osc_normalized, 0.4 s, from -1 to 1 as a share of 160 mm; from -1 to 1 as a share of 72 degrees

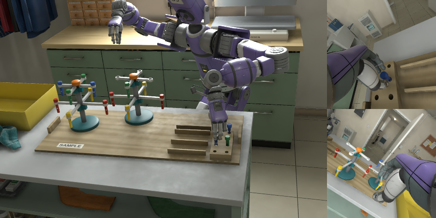R 354 -323 305, 31 22 -93, 76 53 38, 46, tips 15 16 124, 24 77 125, 6 77 125, -10 40 66. L 491 425 89, 0 0 -100, -62 -78 0, 27, tips 15 -25 124, 23 -68 125, 6 -68 125, -10 -40 66. Base. Camera 1511 1238 934, -59 -65 -48, -70 71 -9

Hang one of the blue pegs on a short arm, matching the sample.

[0.000, 0.000, 0.000, 0.000, 0.000, 0.000, 0.05, 0.000, 0.000, 0.000, 0.000, 0.000, 0.000, 0.000, 0.000, 0.000, 0.000, 0.000, 0.000, 0.000, 0.001, -0.013, 0.000, 0.000, 0.000, 0.71, 0.000, -0.038, 0.000, 0.000, 0.034, 0.000, 0.000, 0.043, 0.000, 0.000, 0.000, 0.000, 0.000, 0.000, 0.000]
